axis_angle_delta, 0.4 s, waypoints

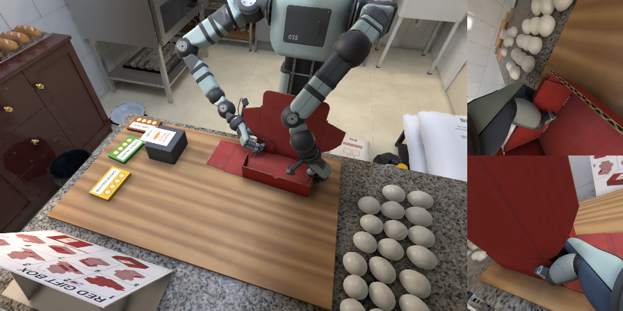R 404 -50 809, -13 94 -32, 98 9 -15, 2, tips 12 32 103, 16 46 103, 4 48 104, -10 47 102. L 491 149 785, -21 -17 -96, -1 -98 18, 3, tips 13 -31 104, 17 -47 105, 4 -47 104, -11 -47 102. Base. Camera 1084 97 1514, -62 -25 -75, -35 94 -2

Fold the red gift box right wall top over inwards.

right position: 0.0 -0.1 0.0; rotation: -0.18 0.98 0.08 0.4; gripper: 0.0; thumb: 0.6 3.7 -2.4; index: 0.1 -2.0 -1.2; middle: 0.0 -1.2 -0.7; ring: 0.0 -0.5 -0.2
left position: 0.1 0.1 0.0; rotation: -0.50 -0.23 0.83 0.5; gripper: 0.0; thumb: 0.7 -3.9 -2.7; index: -0.2 2.4 -1.4; middle: 0.0 1.1 -0.6; ring: 0.1 0.6 -0.3
base: -0.5 1.7 -1.0
